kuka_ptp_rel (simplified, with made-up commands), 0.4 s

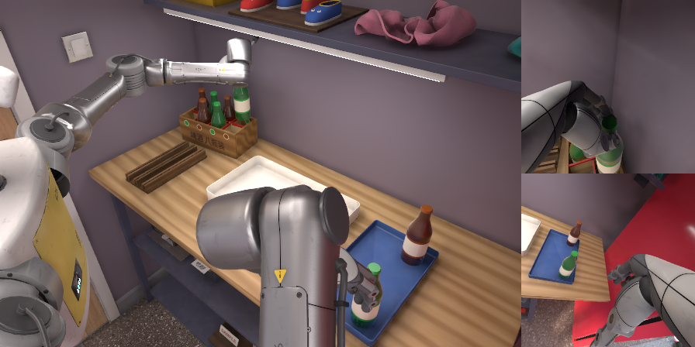R joints 55 78 -15 126 -101 100 -126, 482 -276 1215, 0 0 -100, 100 0 0, 104, tips 9 -10 133, 25 112 135, 7 113 135, -11 113 131. L joints 61 77 -62 77 42 -95 151, 679 731 1145, 48 36 -80, 58 -81 -2, 19, tips 16 -32 134, 26 -66 135, 7 -70 135, -11 -46 60. Torso joints 771. Base. Camera 302 -557 1694, 26 76 -60, 94 -34 -2

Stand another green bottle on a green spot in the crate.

L: PTP_REL {A1 -1.28, A2 -0.03, A3 0.14, A4 0.82, A5 -0.27, A6 0.30, A7 1.16}
L: GRIP(4.4)
